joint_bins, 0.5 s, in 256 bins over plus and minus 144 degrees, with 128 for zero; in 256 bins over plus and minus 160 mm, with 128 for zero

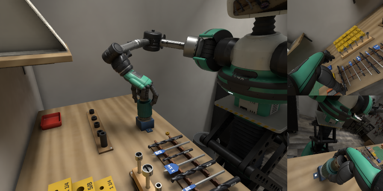R joints 112 48 -106 90 136 -95 -93, 429 -185 983, -9 -8 -99, -70 71 1, 53, tips 14 13 125, 24 80 125, 6 81 125, -10 43 56, -22 42 51. L joints 60 105 -26 133 94 -73 37, 392 325 1102, 0 0 -100, -100 0 0, 96, tips 15 12 123, 21 -106 124, 4 -106 125, -13 -107 122, -28 -104 102. Torso joints 236. Base. Camera 699 366 1247, -41 -84 -37, -90 45 -2

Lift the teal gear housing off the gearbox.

128 128 129 128 128 127 129 101 128 128 128 128 128 128 128 128 128 128 128 128 128 128 128 128 128 128 128 128 128 128 255 128 128 128 128 128 128 128 128 128 128 128 128 128 128 128 128 128 128 128
